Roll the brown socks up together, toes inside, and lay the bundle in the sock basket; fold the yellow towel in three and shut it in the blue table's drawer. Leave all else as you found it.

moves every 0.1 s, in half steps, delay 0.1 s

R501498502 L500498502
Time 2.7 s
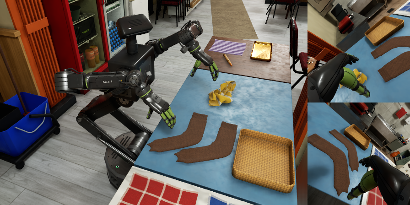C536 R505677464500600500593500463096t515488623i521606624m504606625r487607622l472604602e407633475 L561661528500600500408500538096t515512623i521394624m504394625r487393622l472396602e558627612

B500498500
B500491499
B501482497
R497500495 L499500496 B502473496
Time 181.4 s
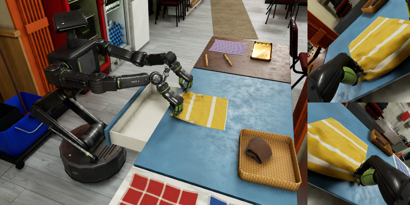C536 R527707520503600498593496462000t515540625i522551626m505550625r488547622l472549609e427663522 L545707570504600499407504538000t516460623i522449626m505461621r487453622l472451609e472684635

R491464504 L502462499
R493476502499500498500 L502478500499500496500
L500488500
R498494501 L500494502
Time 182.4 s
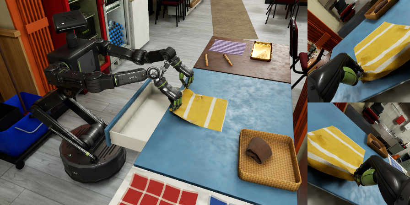C536 R526700521507600497592493462000t515540625i522551626m505549625r488547622l472549609e424660518 L546700570508600497408509538000t516460623i522449626m505461621r487453622l472451609e472681635

R496532501503502505500 L495528503502502507500
R495536503502500507500 L495532505502502507500
R495534503502500507500 L495530505502500507500
R495524503 L493524504
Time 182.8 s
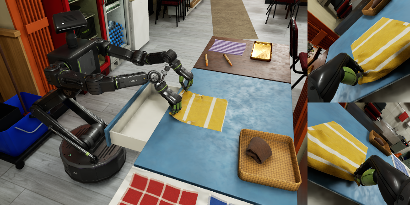C536 R526706521504600499592496461000t515540625i522551626m505549625r488547622l472549609e425663519 L546705570504600499408504538000t516460623i522449626m505461621r487453622l472451609e472683634

R496514501501500502500 L495514503501500504500
R498506501 L497504503
R498502501
hold
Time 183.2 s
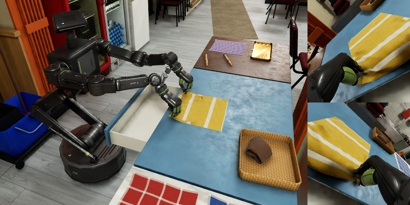C536 R525711521501600500592499462000t515540625i522551626m505550625r488547622l472549609e426665520 L545710571500600500408500538000t516460623i522449626m505461621r487453622l472451609e471684634

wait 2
Lt505464480m500503498
Lt503474488i497517492m499496501r500494501l499494501
Lt500498498i499496499m499479504r499486501l498484501
L498496500t499518502i499482499m499473504r499478500l499477500
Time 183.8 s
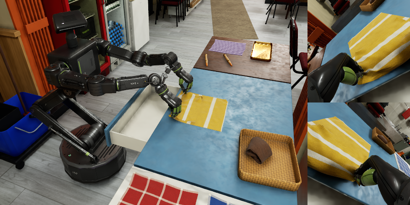C536 R525711521501600500592499462000t515540625i522551626m505550625r488547622l472549609e426665520 L545710571500600500408500538000t516459623i523448626m505460621r487452622l472450610e471684634

Lt499523502i498481499m499475504r500484500l501481499
L498494501500500498500t500522502i498480498m501481501r501491499
L498490501t500508500i498487498m501486500r501494499l501495499
L495486503t500501500m501489499l501498500
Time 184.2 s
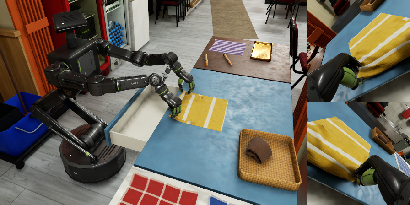C536 R525711521501600500592499462000t515540625i522551626m505550625r488547622l472549609e426665520 L545710571501600500408501538033t515478624i521428625m504432625r487431622l472427609e472683634

L491474504
L486464507i500501500
L486466507i500503501m500499501
L490474506i500505501m500501501
